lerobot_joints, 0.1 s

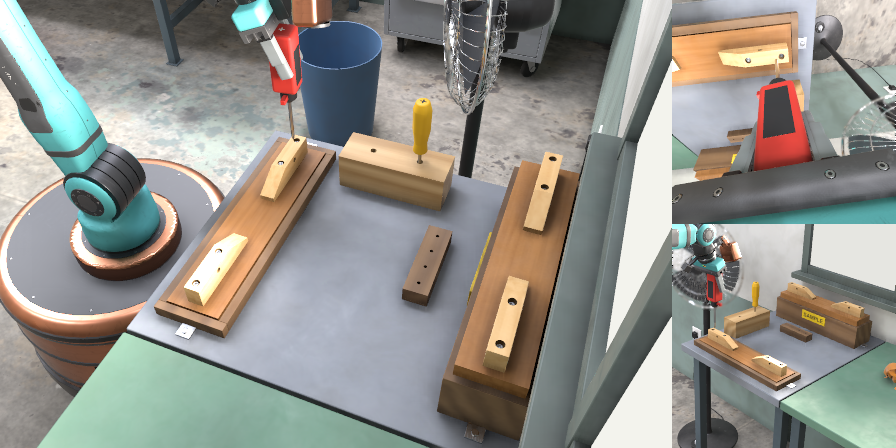R joints -14 -19 111 2 67 -4, 529 119 231, 34 11 -93, -30 95 0, 42. Camera 1087 -575 800, -39 56 -73, 84 54 -3
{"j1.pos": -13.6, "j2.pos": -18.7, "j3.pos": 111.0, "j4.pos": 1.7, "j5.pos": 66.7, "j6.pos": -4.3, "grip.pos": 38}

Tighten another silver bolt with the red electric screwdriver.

{"j1.pos": -9.1, "j2.pos": -18.8, "j3.pos": 110.4, "j4.pos": 0.4, "j5.pos": 67.4, "j6.pos": -1.0, "grip.pos": 29}
